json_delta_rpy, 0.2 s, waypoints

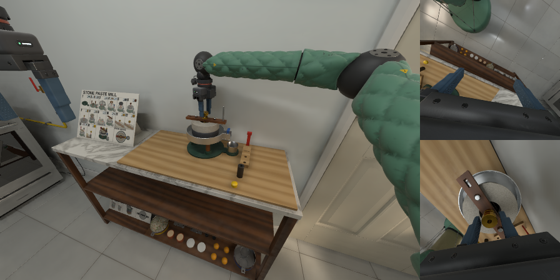R 797 73 212, -1 -1 -100, 83 -56 0, 42. L 376 347 354, 0 0 -100, 0 100 0, 110. Camera 150 10 445, 86 5 -51, 6 -100 0

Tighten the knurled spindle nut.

{"right": {"position": {"x": -0.5, "y": 0.3, "z": 0.3}, "rotation": {"roll": 0.9, "pitch": 0.1, "yaw": 50.8}}, "left": {"position": {"x": -0.2, "y": -0.3, "z": -0.1}, "rotation": {"roll": 0.1, "pitch": -0.1, "yaw": 0.0}}}
